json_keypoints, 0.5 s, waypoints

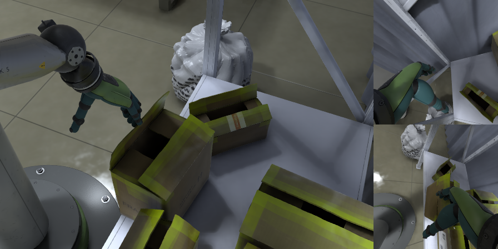R 270 51 252, -23 -17 -96, 77 57 -29, 96, tips 15 -12 123, 21 106 124, 4 106 125, -12 107 122, -28 104 102. L 581 294 446, 0 0 -100, -100 -10 0, 96, tips 15 12 123, 21 -106 124, 4 -106 125, -13 -107 122, -28 -104 102. Camera 455 -481 898, -2 64 -77, 100 5 2
{"right": {"points": [297.6, 71.8, 366.8, 225.4, 18.2, 268.4, 314.8, 84.3, 235.2], "thumb": [15.0, -12.1, 123.1], "index": [21.0, 106.0, 124.1], "middle": [4.0, 106.4, 125.3], "ring": [-12.5, 106.7, 121.6], "little": [-28.2, 104.4, 102.2]}, "left": {"points": [581.2, 293.5, 566.5, 523.5, 287.9, 446.5, 639.0, 299.1, 446.5], "thumb": [15.0, 11.9, 123.1], "index": [21.1, -105.6, 124.2], "middle": [4.0, -106.2, 125.3], "ring": [-12.6, -106.9, 121.5], "little": [-28.2, -104.3, 102.2]}}

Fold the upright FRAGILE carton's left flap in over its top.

{"right": {"points": [335.0, 50.8, 332.9, 262.3, -1.7, 234.3, 352.1, 63.9, 201.3], "index": [21.1, 105.6, 124.2], "middle": [3.9, 106.3, 125.3], "ring": [-12.6, 106.7, 121.6]}, "left": {"points": [581.2, 293.5, 566.6, 523.5, 287.9, 446.6, 639.0, 299.2, 446.6]}}
